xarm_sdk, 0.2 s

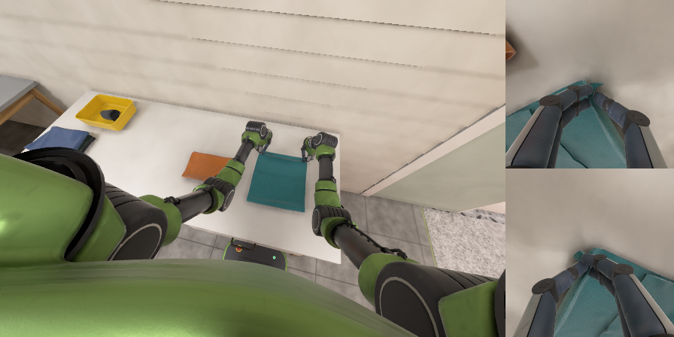R 659 -160 844, -4 -3 -100, -85 -52 5, 0, tips 0 -11 146, 12 -3 145, -12 3 147. L 660 85 843, -4 3 -100, 83 -55 -5, 0, tips 0 14 146, 12 -4 146, -12 -4 146. Base. Camera 99 14 1658, 47 11 -88, 22 -97 0
right.set_servo_cartesian([659.4, -160.4, 843.6, 177.0, -0.1, -58.4])
right.set_gripper_position(0)
right.move_thumb(0.0, -11.0, 145.8)
right.move_index(11.5, -3.0, 145.3)
right.move_middle(-11.5, 2.5, 146.8)
left.set_servo_cartesian([659.9, 85.3, 843.3, -177.0, 0.0, 56.4])
left.set_gripper_position(2)
left.move_thumb(0.0, 13.5, 145.9)
left.move_index(11.5, -4.2, 146.3)
left.move_middle(-11.5, -3.7, 146.2)
base.move(0.0, 0.0, 0.0)

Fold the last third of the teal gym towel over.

right.set_servo_cartesian([640.0, -160.0, 863.5, 179.7, 0.1, -58.4])
right.move_thumb(0.0, 6.0, 137.7)
right.move_index(11.5, -11.8, 140.5)
right.move_middle(-11.5, -10.8, 140.3)
left.set_servo_cartesian([638.4, 86.9, 863.1, -179.3, 0.1, 55.9])
left.set_gripper_position(0)
left.move_thumb(0.0, -4.7, 137.9)
left.move_index(11.5, 7.3, 141.0)
left.move_middle(-11.5, 7.9, 140.9)
base.move(-0.2, 0.0, 0.0)
